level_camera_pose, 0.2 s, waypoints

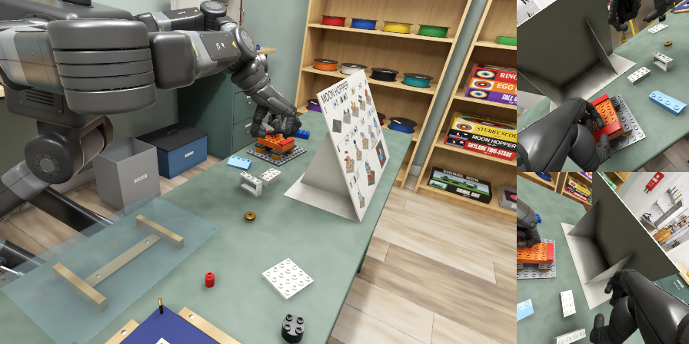R 59 276 658, 1 100 -1, 99 0 17, 24, tips 17 19 106, 16 74 108, 6 43 74, -10 40 66, -22 39 59. L 56 359 897, -9 99 -11, -81 -1 59, 4, tips 17 -33 107, 19 -59 108, 6 -45 65, -10 -42 58, -22 -41 52. Base. Camera 1173, 4 49 87, 100 -8 0
R515569414501600499599500517024t500500500i500500500m500500500r500500500l500500500 L514590474491599489419499559004t500500500i500500500m500500500r500500500l500500500 B500500500

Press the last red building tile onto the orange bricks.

Rm500500499l501500499 L514591474491599489419499559000t501497498i501505498r500501500
